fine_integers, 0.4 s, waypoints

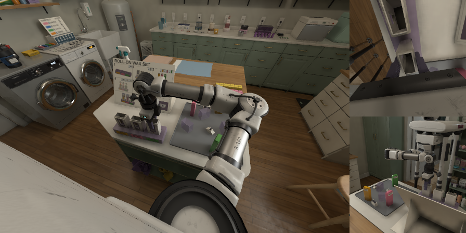R 551 264 110, 0 0 -100, 99 12 0, 38. Base. Camera 244 29 564, 63 24 -74, 36 -93 0
55127,26369,11014,20769,23547,24,3757,0,0,0

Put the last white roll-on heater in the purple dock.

55146,26389,10116,20770,23543,40,2558,-1,2,1
